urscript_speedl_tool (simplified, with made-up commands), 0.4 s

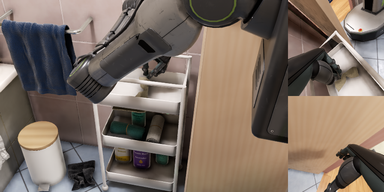R 867 576 664, 0 100 0, 28 0 96, 114, tips 18 -13 147, 25 124 148, 5 125 149, -15 125 145, -33 123 122. L 20 635 972, -27 95 16, -93 -30 21, 0, tips 18 -44 149, 29 -58 149, 8 -62 149, -12 -51 67, -26 -49 60. Camera 1254, 0 61 80, 100 0 0

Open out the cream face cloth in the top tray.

right: speedl(in_tool([0.000, 0.000, 0.000, 0.00, 0.00, 0.00]), a=5)
right: rq_move(0)
right: set_thumb([0.000, 0.000, 0.000])
right: set_index([0.000, 0.000, 0.000])
right: set_middle([0.000, 0.000, 0.000])
right: set_ring([0.000, 0.000, 0.000])
right: set_little([0.000, 0.000, 0.000])
left: speedl(in_tool([0.002, -0.088, 0.064, 0.08, 0.11, -0.05]), a=5)
left: rq_move(255)
left: set_thumb([0.000, 0.000, 0.000])
left: set_index([0.000, 0.000, 0.000])
left: set_middle([0.000, 0.000, 0.000])
left: set_ring([0.000, 0.000, 0.000])
left: set_little([0.000, 0.000, 0.000])
